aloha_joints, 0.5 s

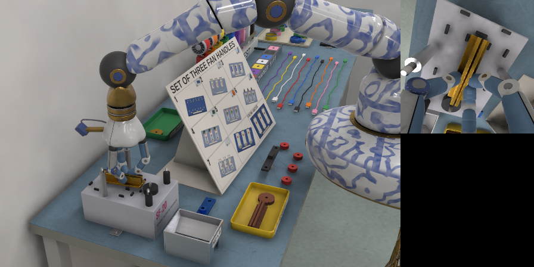R joints -37 61 -6 57 6 62 129, 572 339 106, 0 -1 -100, -13 -99 1, 6, tips 0 -17 146, 9 4 144, -4 6 142. Torso joints 589. Base. Camera 71 1105 714, 34 -80 -49, -92 -39 0
[-0.638, 1.069, -0.107, 1.001, 0.098, 1.080, 2.244, 0.04, 0.000, -0.017, 0.146, 0.009, 0.004, 0.144, -0.004, 0.006, 0.142, 0.589, 0.000, 0.000, 0.000]

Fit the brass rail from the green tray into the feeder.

[-0.637, 1.079, -0.107, 1.000, 0.099, 1.069, 2.243, 0.03, -0.001, 0.007, 0.132, 0.004, -0.009, 0.139, 0.003, -0.013, 0.131, 0.589, 0.000, 0.000, 0.000]
